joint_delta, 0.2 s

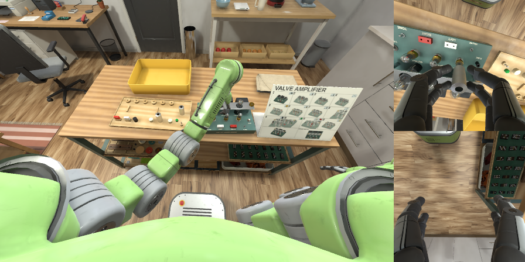R joints 71 -13 74 55 112 157 39, 217 -594 868, 0 0 -100, 100 3 0, 126, tips 18 -74 147, 18 74 147, -18 74 147, -18 -74 147. L joints -34 26 42 56 101 160 62, 552 -83 945, 17 4 -98, -22 98 0, 28, tips 19 22 147, 18 -22 147, -18 -22 147, -18 22 146. Torso joints 645. Base. Camera 100 0 1476, 52 2 -86, 4 -100 0

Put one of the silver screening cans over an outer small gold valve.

R500501492506504495504500i500500500m500500500r500500500 L498485480512561428562501t500500500i500500500m500508497r500493498 T503 B500500500
